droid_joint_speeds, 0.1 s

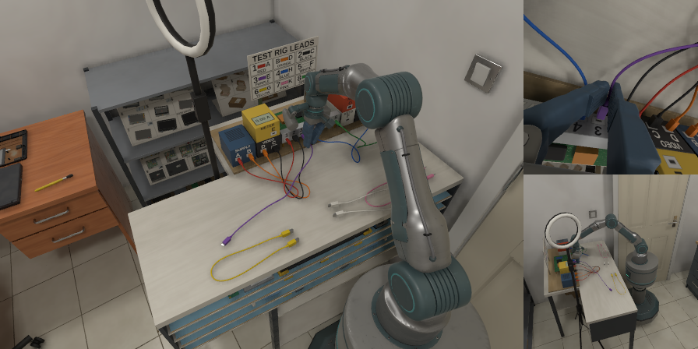R joints 11 39 81 6 59 -16, 660 -97 52, 3 9 -100, -4 100 9, 5. Torso joints 90. Base. Camera -101 427 873, 63 -27 -73, -45 -89 -6

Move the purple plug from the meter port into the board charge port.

[-0.01, 0.03, -0.07, 0.00, 0.04, 0.01, 1.00, 0.000, 0.000, 0.000, 0.00]
